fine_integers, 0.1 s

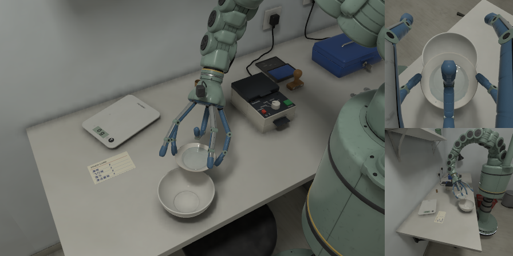R 332 289 134, -47 52 -72, 83 -4 -56, 120, tips 0 -100 191, 95 -31 192, 35 48 193, 23 -32 116, -57 -19 193. Camera -184 576 812, 63 -34 -70, -49 -87 -1
33234,28935,13386,-18431,-14957,503,12027,0,-10040,19139,9506,-3089,19155,3503,4821,19342,2293,-3156,11628,-5724,-1860,19329

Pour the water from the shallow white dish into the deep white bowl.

33199,28948,13447,-18461,-14990,484,10551,0,-10006,19153,9499,-3086,19158,2597,3601,19261,2307,-3144,11639,-4401,-1418,19253
